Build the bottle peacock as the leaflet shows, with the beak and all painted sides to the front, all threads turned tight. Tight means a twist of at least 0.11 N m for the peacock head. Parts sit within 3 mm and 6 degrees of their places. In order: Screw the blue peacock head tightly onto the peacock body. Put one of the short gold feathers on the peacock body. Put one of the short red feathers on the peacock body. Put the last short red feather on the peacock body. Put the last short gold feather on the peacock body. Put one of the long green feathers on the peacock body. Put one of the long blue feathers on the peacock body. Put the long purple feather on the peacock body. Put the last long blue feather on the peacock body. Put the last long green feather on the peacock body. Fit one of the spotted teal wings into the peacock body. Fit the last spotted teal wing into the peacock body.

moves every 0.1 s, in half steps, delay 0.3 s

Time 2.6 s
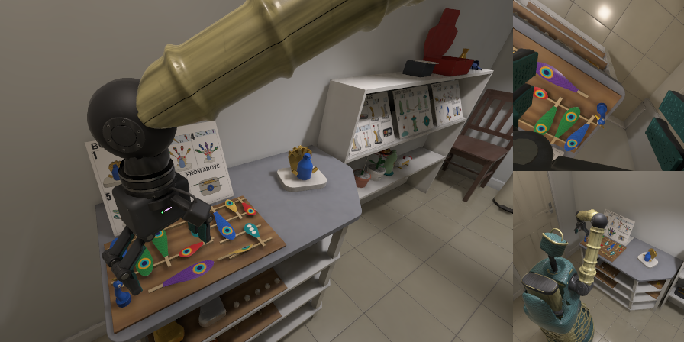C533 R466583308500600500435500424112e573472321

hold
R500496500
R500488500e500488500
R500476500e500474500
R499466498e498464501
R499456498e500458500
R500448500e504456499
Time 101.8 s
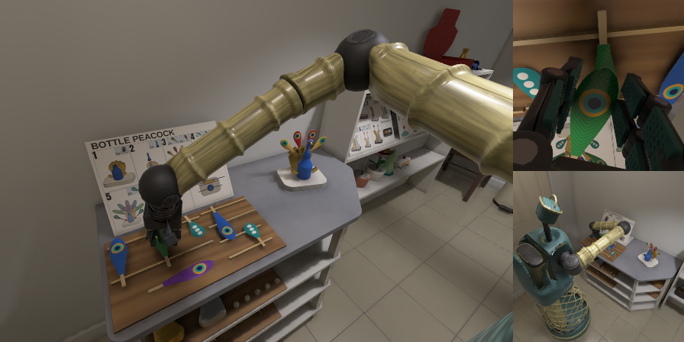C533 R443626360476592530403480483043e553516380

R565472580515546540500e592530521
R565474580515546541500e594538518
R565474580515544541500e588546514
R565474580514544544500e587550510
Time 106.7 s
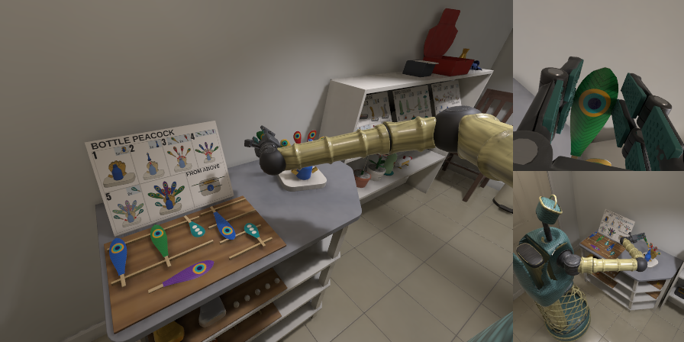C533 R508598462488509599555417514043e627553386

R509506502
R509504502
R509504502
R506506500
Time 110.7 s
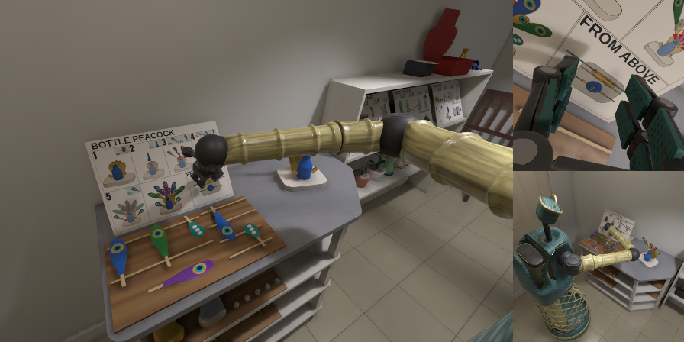C533 R457615411477577560567468567051e593560388

R405522422464510491500e384520467
R405522422466514488500e379520458
R407524421466516488500e377522450
R406526419466518488500e374522440
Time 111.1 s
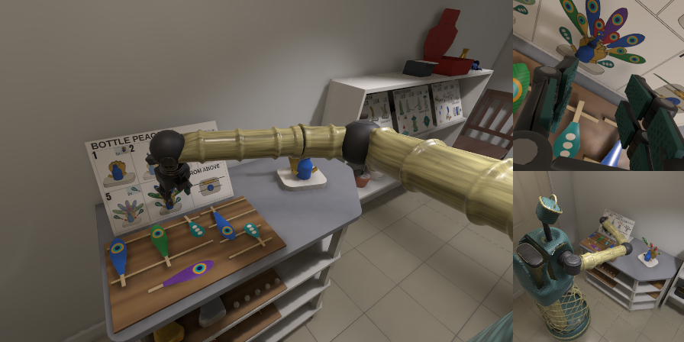C533 R436620394485592537569483570051e568564384

R407528423465518486500e380520430
R415528428468518488500e385518427
R429532436475518490500e407518432
R451532457481514493500
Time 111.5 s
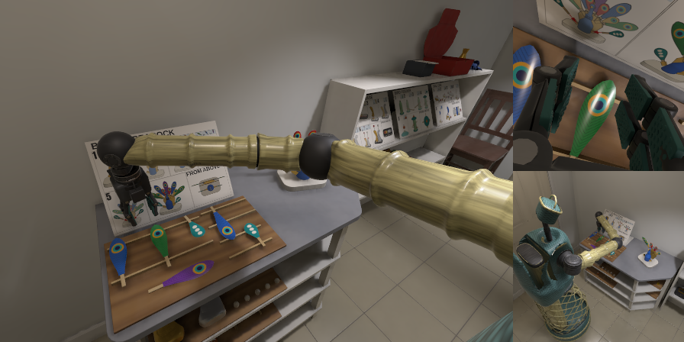C533 R415626376497599512577494564051e540569373

R476532479489510497500
R492526494494506500500
R500512500
hold
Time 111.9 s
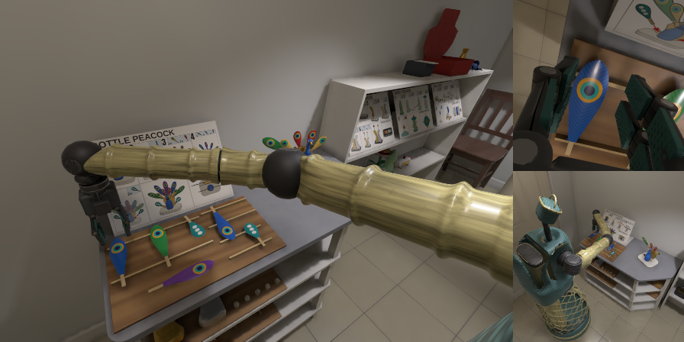C533 R401633364506600493584499555051e519572358

hold
hold
R500500500
R502500499
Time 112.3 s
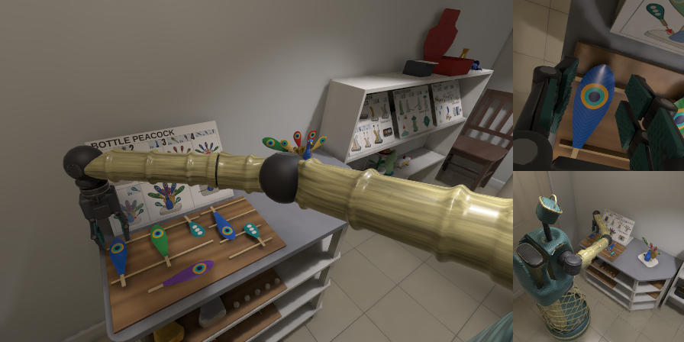C533 R401636364505599491585500553051e517574356

hold
hold
hold
R503508495
R506518492
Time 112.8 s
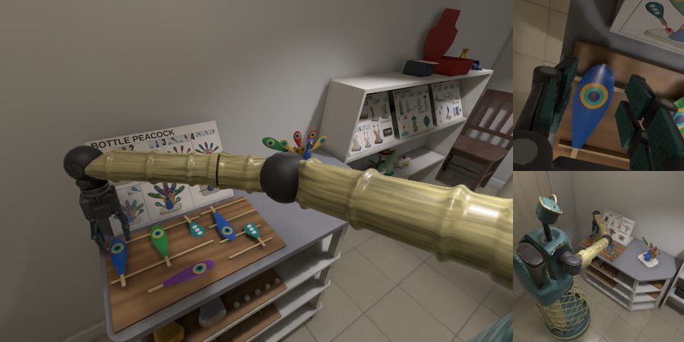C533 R401636364505599491585500553051e518574356

R505522495
R501520496
R501516496
R501510498
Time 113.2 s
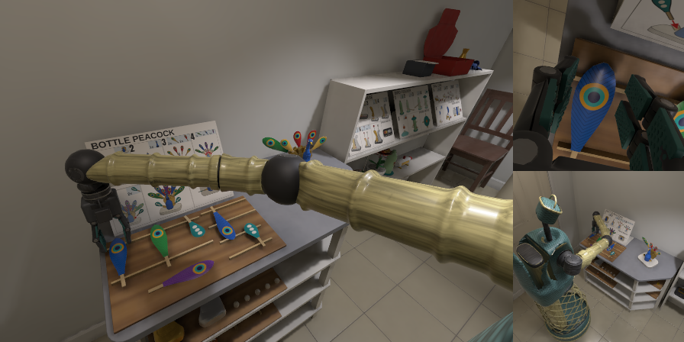C533 R402638363505599491585500553051e518575356

hold
hold
R500500500500500500483
hold
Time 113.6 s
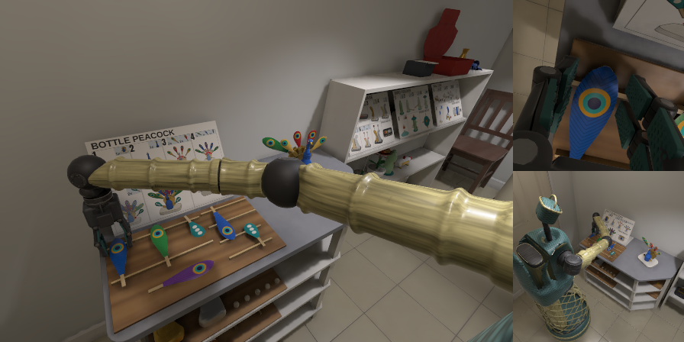C533 R402641362505599491585500553051e519577356

hold
hold
hold
hold
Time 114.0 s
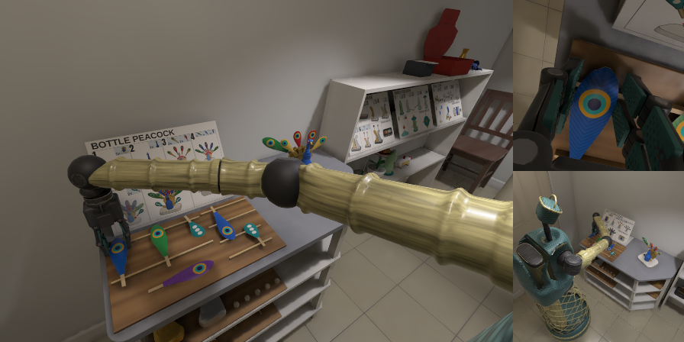C533 R402641362505599491585500553042e519577356

hold
R500486500
R502472501502500499500
R510458506507496502500
R523450510513494509500
R552440525519490516500e585488564
R580436543525488518500e616486577
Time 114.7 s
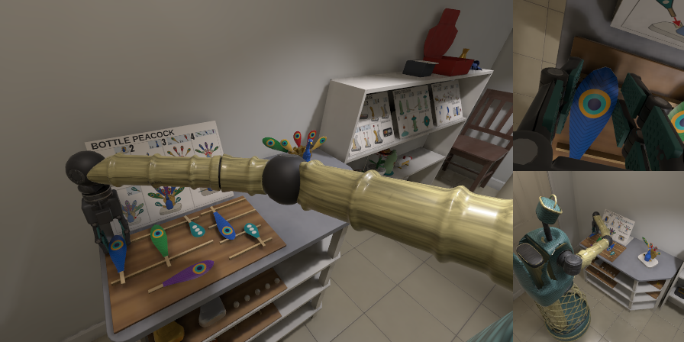C533 R402637363505600492584500554042e519576357

R596438551528488521500e633480579
R600440550528488521500e639476571
R600440550530490521500e640476560
R600440550530492521500e635478547
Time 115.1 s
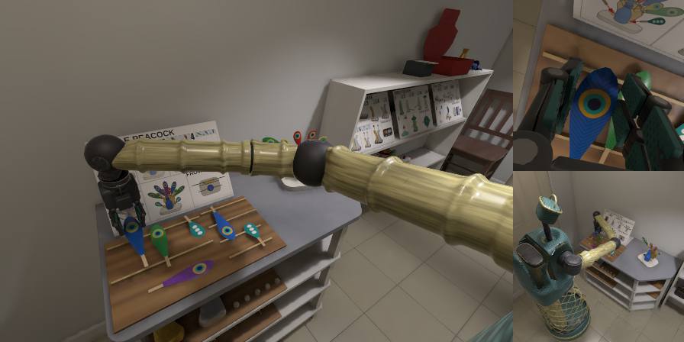C533 R415624370492599510580500560042e537572370

R603442551530496519500e636476538
R603442553532498518500e632474529
R603442553533500516500e625474520
R601444552533502514500e623478513
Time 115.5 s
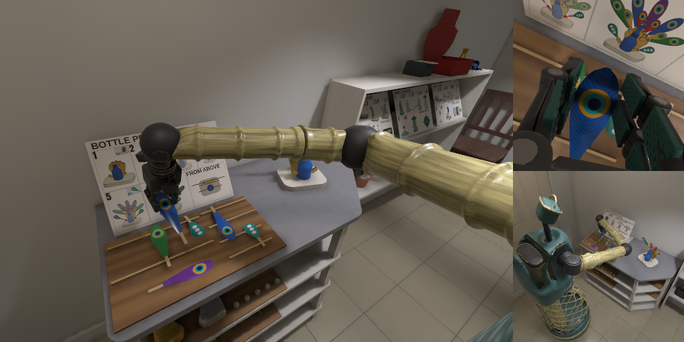C533 R438611381474591532576499566042e567567383

R601444552532504512500e617476506
R603444551534506512500e616474500
R603444551536508509500e608478494
R603442553535510507500e603478489
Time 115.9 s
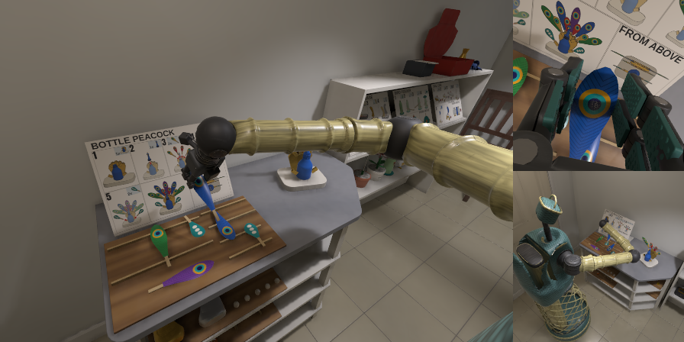C533 R461598392464576553576492564042e596561388

R601444554536510503500e593476486
R603444553537512500500e590476482
R604442555537514500500e589480478
R601442554539514498500e583484476
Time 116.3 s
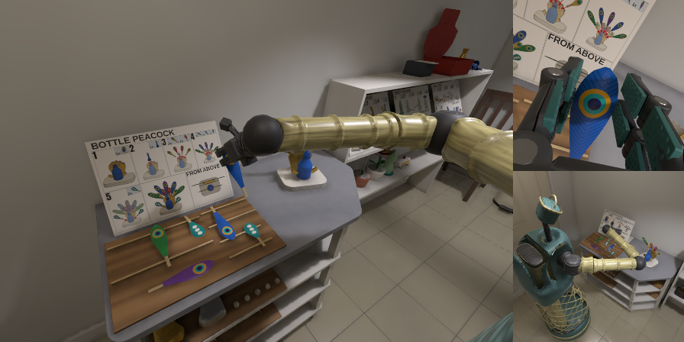C533 R484585404462557573581481556042e621556387

R602444556540514494500e584482474
R600446556540514494500e579484471
R587454554533512493500e567488472
R567464550528510495500
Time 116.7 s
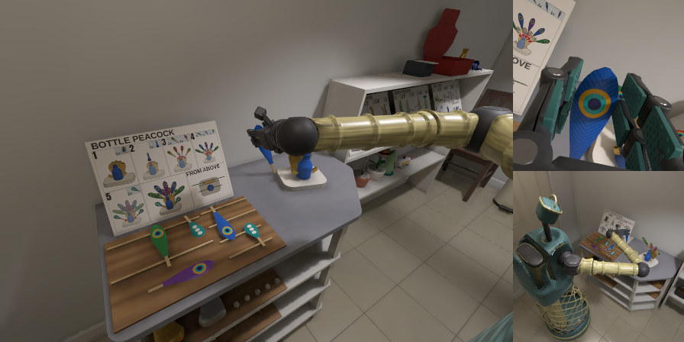C533 R507572416470533589585466541042e641551382

R540478543521506494500
R519492532514504496500
R507498517
hold
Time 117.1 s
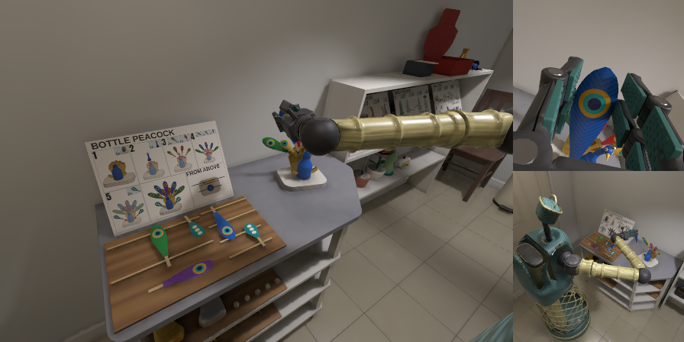C533 R525563428479512597586455525042e656548376

R500498500
hold
hold
hold
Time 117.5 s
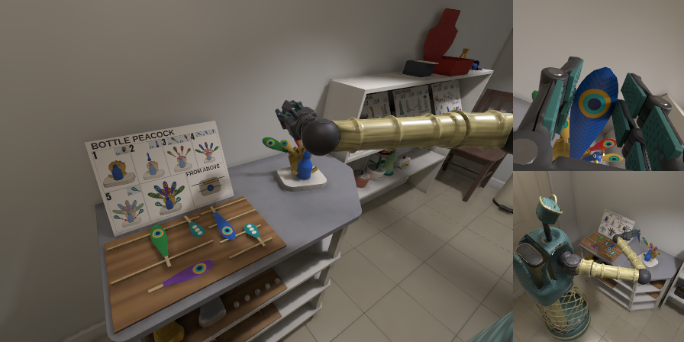C533 R526562431480509598585453522042e658548375

hold
R497498497
hold
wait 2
R494500518
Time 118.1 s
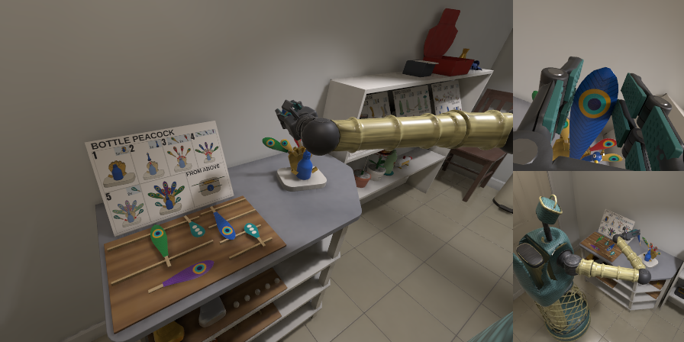C533 R526562431480509598585453522042e658548375

R488502540
R483502560
R481500569
R482498573e480502510
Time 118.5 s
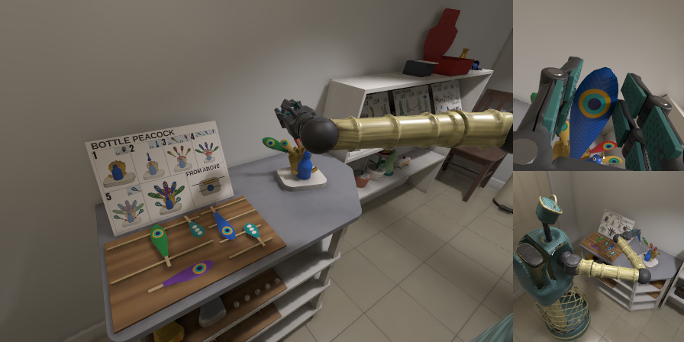C533 R526562434480509598586453522042e658548375

R483500575e480504510
R483506575e478504510
R488512571
R500526556
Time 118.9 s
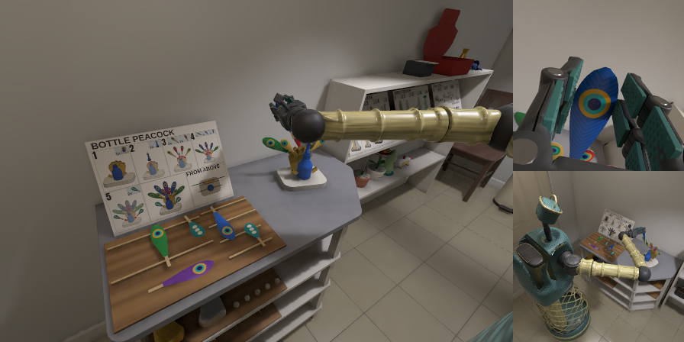C533 R522562449480509598585453522042e653548378

R512538536
R520548520
R524552512
R522548506
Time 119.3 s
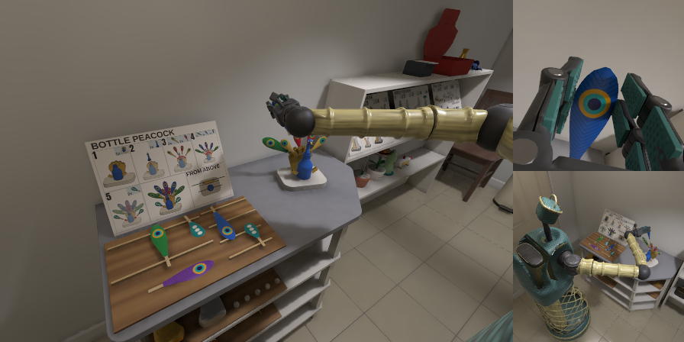C533 R521567464480509598585453522042e649549379

R519538503
R513524503
R509514502
hold
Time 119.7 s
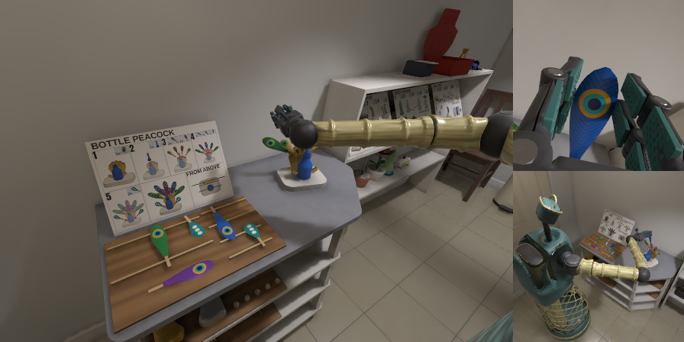C533 R526578466480509598585453522042e651552378

R499502498
hold
hold
hold
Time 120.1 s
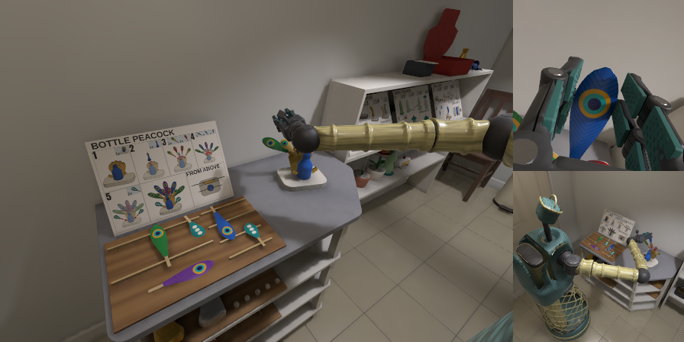C533 R527580467480509598585453522042e653553377

R500500500
R502504499
R502508499
R504508501
R504508501
R504508499
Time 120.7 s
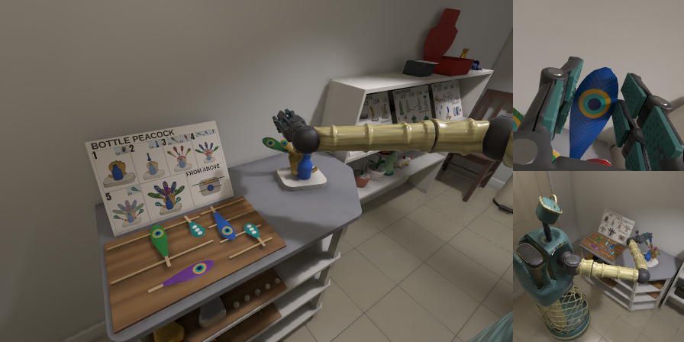C533 R528581467480509598585453522042e653554377

R504510499e505510497
R504510501
R504508501
R504508501
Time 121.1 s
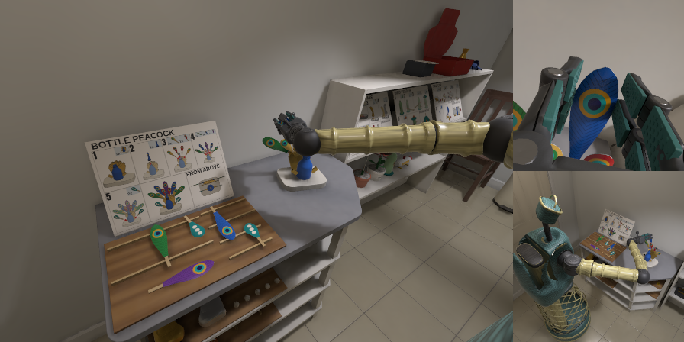C533 R529583467480509598585453522043e653554377

R504510499
R504508499
R504508501
R504508501
